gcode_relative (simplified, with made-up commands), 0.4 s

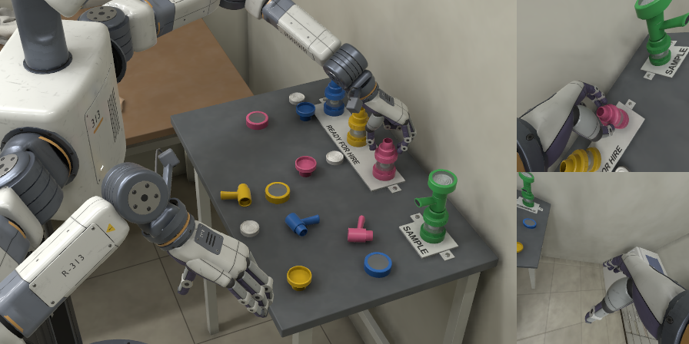R 400 -330 319, 0 0 -100, 100 0 0, 96, tips 15 -12 123, 21 106 124, 4 106 125, -13 107 122, -28 104 102. L 641 321 88, 0 0 -100, -100 -7 0, 44, tips 15 -17 124, 24 -76 125, 6 -77 125, -10 -40 66, -21 -39 59. Base. Camera 561 -1046 1186, -11 74 -66, 99 14 -1

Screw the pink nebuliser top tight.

T2 G91 G1 X-0.1 Y-0.7 Z0.5 A-0.3 B0.2 C40.7 S44.3
